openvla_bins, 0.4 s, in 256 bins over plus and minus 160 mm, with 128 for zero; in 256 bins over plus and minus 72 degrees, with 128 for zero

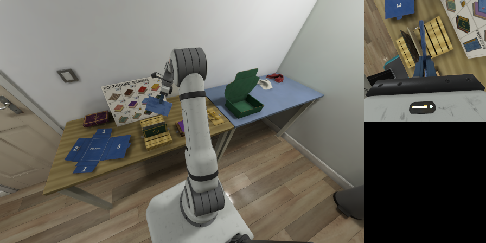R -143 -134 808, -38 75 55, -4 -61 79, 5. Base. Camera 758, 0 -69 -72

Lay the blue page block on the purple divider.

161 140 129 99 125 177 10 128 128 128
